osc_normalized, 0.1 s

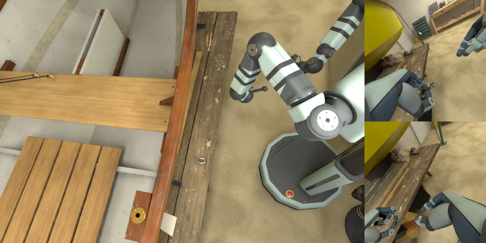R 410 31 886, 24 90 -35, 71 -41 -57, 5, tips 13 27 105, 13 52 106, 5 37 62, -8 34 55. L 439 136 847, -8 -32 -94, -97 26 0, 0, tips 15 -30 90, 16 -44 91, 6 -37 53, -9 -36 47. Camera 6 592 1917, 43 -8 -90, -56 -81 -19

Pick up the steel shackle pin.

[0.010, 0.051, -0.011, -0.063, -0.151, 0.058, 0.88, 0.000, 0.000, 0.000, 0.000, 0.000, 0.000, 0.000, 0.000, 0.000, 0.000, 0.000, 0.000, 0.000, 0.000, 0.000, 0.000, 0.000, 0.000, 1.00, 0.000, 0.000, 0.000, 0.000, 0.000, 0.000, 0.000, 0.000, 0.000, 0.000, 0.000, 0.000]
